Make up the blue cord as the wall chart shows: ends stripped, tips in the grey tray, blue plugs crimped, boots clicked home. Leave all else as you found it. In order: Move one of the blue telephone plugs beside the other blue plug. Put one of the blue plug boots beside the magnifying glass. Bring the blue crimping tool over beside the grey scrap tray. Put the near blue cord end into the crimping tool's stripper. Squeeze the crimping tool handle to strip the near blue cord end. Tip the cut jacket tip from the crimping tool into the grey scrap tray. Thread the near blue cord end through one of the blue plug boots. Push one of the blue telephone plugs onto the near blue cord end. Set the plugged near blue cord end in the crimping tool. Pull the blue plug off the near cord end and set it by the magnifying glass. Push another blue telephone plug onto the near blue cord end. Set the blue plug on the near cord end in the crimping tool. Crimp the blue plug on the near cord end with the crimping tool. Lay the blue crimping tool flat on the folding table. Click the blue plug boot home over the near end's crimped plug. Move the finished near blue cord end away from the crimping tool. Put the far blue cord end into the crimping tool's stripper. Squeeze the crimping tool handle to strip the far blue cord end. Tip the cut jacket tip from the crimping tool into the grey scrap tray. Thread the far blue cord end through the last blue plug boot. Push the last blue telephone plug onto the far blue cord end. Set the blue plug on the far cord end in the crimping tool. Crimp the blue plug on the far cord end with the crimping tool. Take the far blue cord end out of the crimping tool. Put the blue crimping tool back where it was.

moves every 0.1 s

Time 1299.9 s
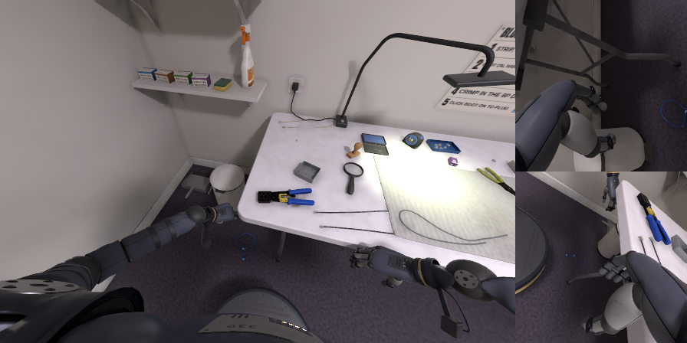C549 R586650282500600500417500555075t515502624i521592625m504592625r488593622l472594608e638551219 L464688346487594531405497469040t515481624i523426625m507426625r490460566l479461559e395612273 E509549

L508507508486492493500
L508507508485493493500
L507506509485493492500
L507506509486493492500
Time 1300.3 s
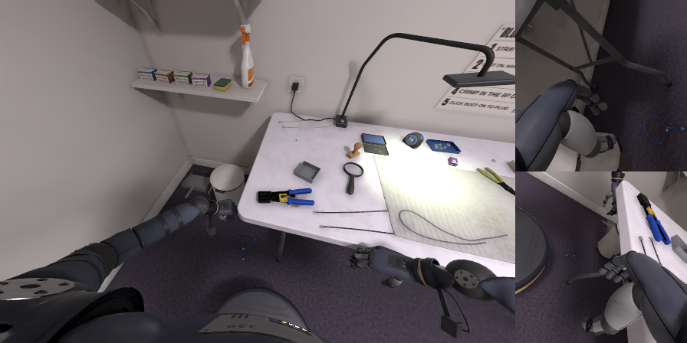C549 R586650282500600500417500555075t515502624i521592625m504592625r488593622l472594608e638551219 L467691349496600508409500459040t515481624i523426625m507426625r490460566l479461559e401612280 E509549

L505503505491496495500
hold
L500500500
hold
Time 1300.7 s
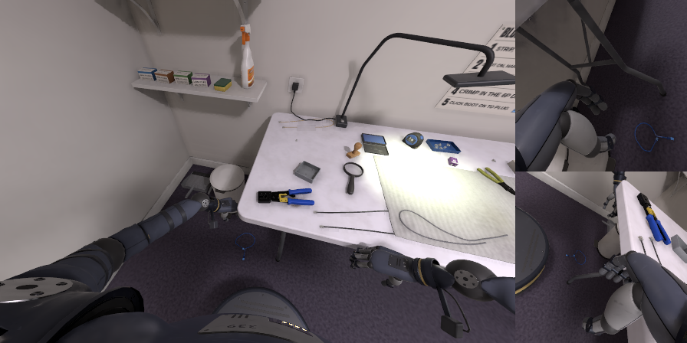C549 R586650282500600500417500555075t515502624i521592625m504592625r488593622l472594608e638551219 L469692350500600500410500456040t515481624i523426625m507426625r490460566l479461559e404613283 E509549

hold
Lt500503501i500495502m499504499
Lt500513501i498485502m498519487
Lt499523500i495476500m499526471
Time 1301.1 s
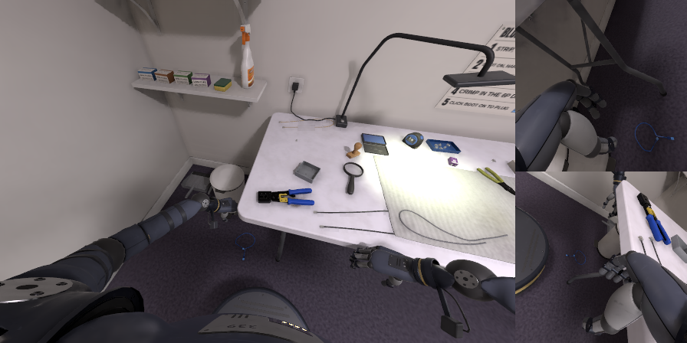C549 R586650282500600500417500555075t515502624i521592625m504592625r488593622l472594608e638551219 L469692350500600500410500456047t515489625i522415627m505440616r490460566l479461559e404613283 E509549

Lt500526498i493476497m500523457
Lt500518498m502511469
Lt500509498i497494498m500501484
Lm500500493
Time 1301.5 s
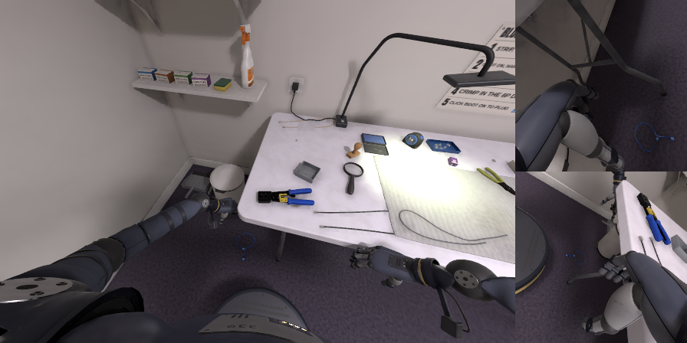C549 R586650282500600500417500555075t515502624i521592625m504592625r488593622l472594608e638551219 L469692350500600500410500456071t515511623i516395624m506456578r490460566l479461559e404613283 E509549

hold
hold
R500502500 L500501500
R500505500e500505500 L500504500e501505499
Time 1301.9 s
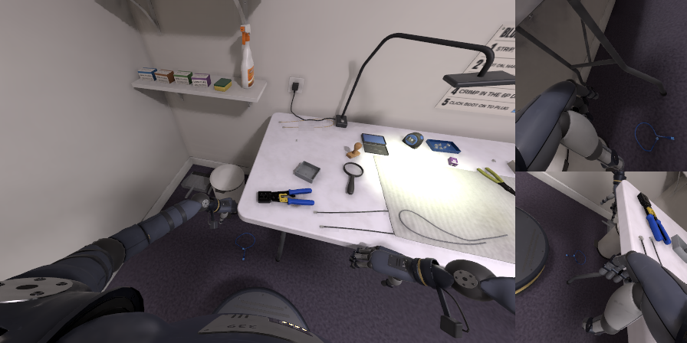C549 R586650282500600500417500555075t515502624i521592625m504592625r488593622l472594608e638551219 L469693350500600500410500456072t515512623i515395624m506456574r490460566l479461559e404613283 E509549

R500508500e500509499 L500508500e501509499
R500510500e500512499 L500512500e500512499
R500514500e500514500 L500514500e500515500
R500517500e500518500 L500517500e499518500
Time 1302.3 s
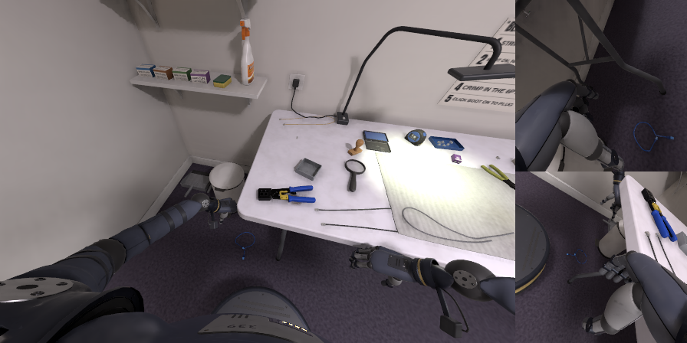C549 R586650282500600500417500555075t515502624i521592625m504592625r488593622l472594608e638550219 L469693350500600500410500456072t515512623i515395624m506456574r490460566l479461559e404612282 E509549

R500520500e500521500 L500520500e500520500
R500522500e500522501 L500522500e501521500
R500525500e500523503 L500525500e503522500
R500524500e500522502 L500524500e502522500
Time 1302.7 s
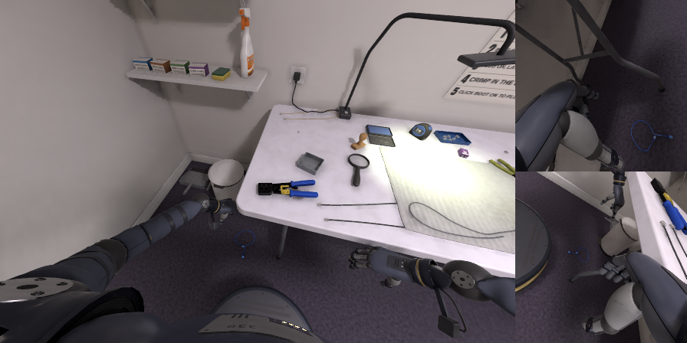C549 R585652282500600500417500555075t515502624i521592625m504592625r488593622l472594608e638551219 L469694350500600500410500456072t515512623i515395624m506456574r490460566l479461559e405613282 E509549

R500522500e500521501 L500522500e500521500
R500522500e500521500 L500521500e500521500
R500521500e500521500 L500521500e500521500
R500520500e500521500 L500521500e500521500
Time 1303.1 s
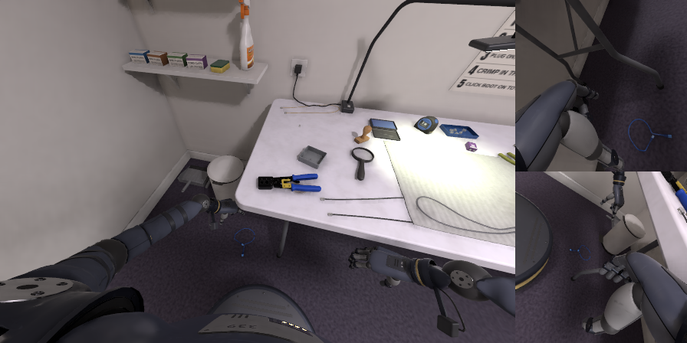C549 R586652282500600500417500555075t515502624i521592625m504592625r488593622l472594608e638551220 L469694350500600500410500456072t515512623i515395624m506456574r490460566l479461559e405613282 E509549

R500521499e500521500 L500521500e500521500
R500519500e500520499 L500519500e499520500
R500520500e500521500 L500520500e499520500
R500521500e500522500 L500521500e500521500
